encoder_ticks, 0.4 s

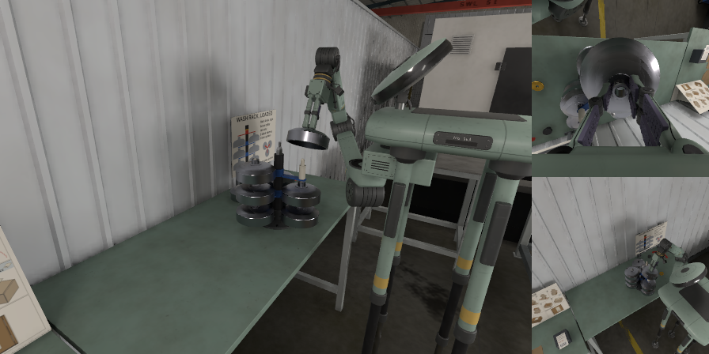R joints 57 113 -22 104 -31 113 -90, 423 64 400, 0 41 -91, -1 91 41, 28. Torso joints 601. Base. Camera 24 1031 568, 49 -81 -33, -85 -52 2
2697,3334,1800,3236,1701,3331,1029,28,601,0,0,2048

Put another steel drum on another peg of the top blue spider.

2697,3335,1804,3230,1702,3330,1029,15,602,7,-18,2048
